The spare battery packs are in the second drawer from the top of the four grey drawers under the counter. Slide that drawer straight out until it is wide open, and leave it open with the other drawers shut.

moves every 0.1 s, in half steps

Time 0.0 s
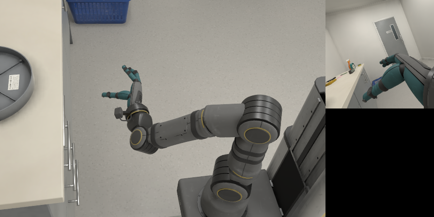C552 R477724447423521560555473579081t513490603i518589604m503590605e561678383

R498500501
R498496501
R498484501e500484500
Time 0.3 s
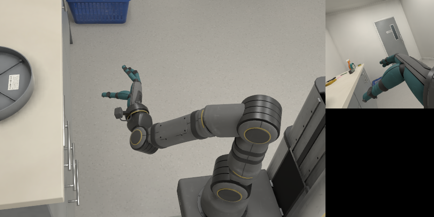C552 R477724447423521560555473579081t513490603i518589604m503590605e561678383

R500466500e500466500
R500450500e502450499
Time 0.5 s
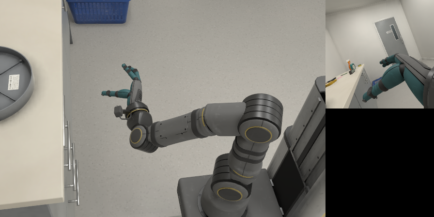C552 R477722447423521560555473579081t513490603i518589604m503590605e561676383

R500438500e506446498
R498436501e506446498
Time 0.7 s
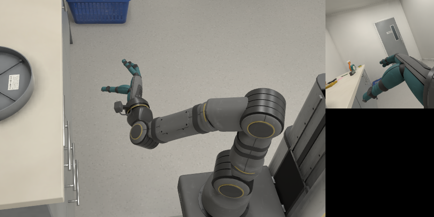C552 R477716447423521561555473579081t513490603i518589604m503590605e561671382

R498440501e504446499
R498444501e502446499
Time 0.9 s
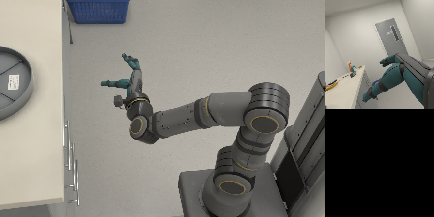C552 R477711447423521561555473579081t513490603i518589604m503590605e562667382

R498446501e500446500
R498448501e500446500
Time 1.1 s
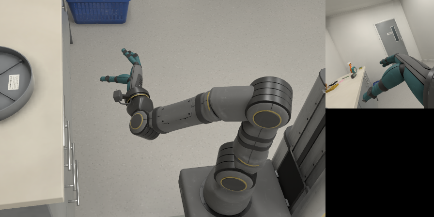C552 R477706447423521561555473579081t513490603i518589604m503590605e562662382

R498450501e498448501
R498456501e494448502
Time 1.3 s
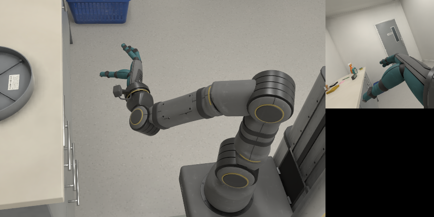C552 R477702447423521560555473579081t513490603i518589604m503590605e562657382

R498470501e490456503
hold
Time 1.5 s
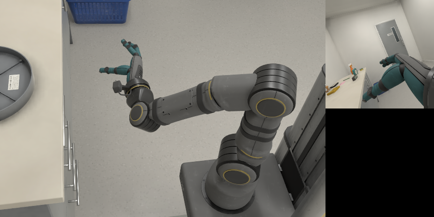C552 R477699447423521560555473579081t513490603i518589604m503590605e561653382

hold
hold
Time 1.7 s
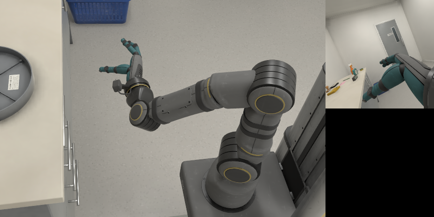C552 R477698447423521560555473579081t513490603i518589604m503590605e561652383

hold
R498500501
R489502499504496494500
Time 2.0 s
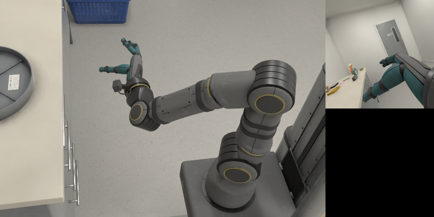C552 R477698447423521560555473579081t513490603i518589604m503590605e561652383

R473506496510490484500
R455514491516482472500
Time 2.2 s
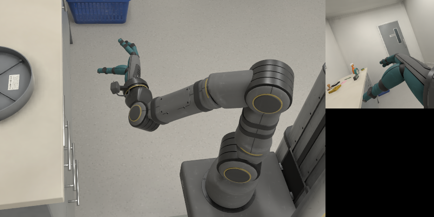C552 R475699447422523559551467580081t513490603i518589604m503590605e559652383

R434526484525474460500
R416542475531464448500
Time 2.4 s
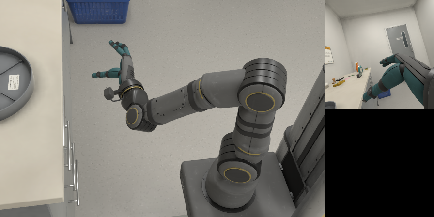C552 R469701445421529555539456580081t513490603i518589604m503590605e556652384

R400562465538454437500
R392586453544446429500
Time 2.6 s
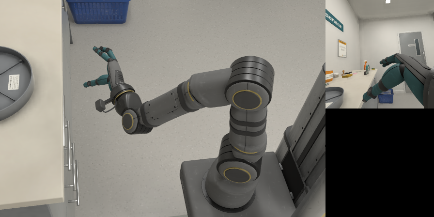C552 R460707442421538548519441578081t513490603i518589604m503590605e550652385

R390612439551438423500e411522537
R394640425553428418500e406532547
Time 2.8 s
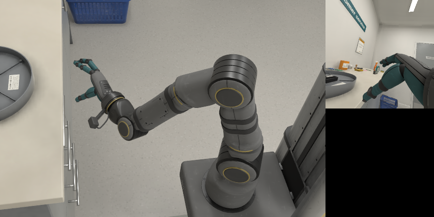C552 R451717436423550540490428569081t513490603i518589604m503590605e542654388

R407662414554422420500e405542558
R429674418554418426500e410552567
